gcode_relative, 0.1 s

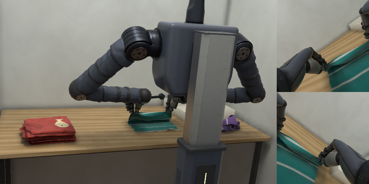R 454 -115 83, 42 8 -91, 90 6 42, 0, tips 15 36 126, 22 49 125, 4 51 126, -13 47 122, -28 49 109. L 449 75 83, 42 -6 -91, -91 0 -42, 0, tips 17 -39 125, 21 -53 126, 4 -53 126, -13 -47 122, -27 -49 109. Base. Camera -1134 630 610, 91 -32 -24, -32 -95 7

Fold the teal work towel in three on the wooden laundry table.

T1 G91 G1 X-10.1 Y0.7 Z-2.0 A0.2 B-1.4 C0.0 S0.0
T2 G91 G1 X-9.5 Y0.0 Z-1.8 A-0.2 B-1.3 C0.0 S0.0
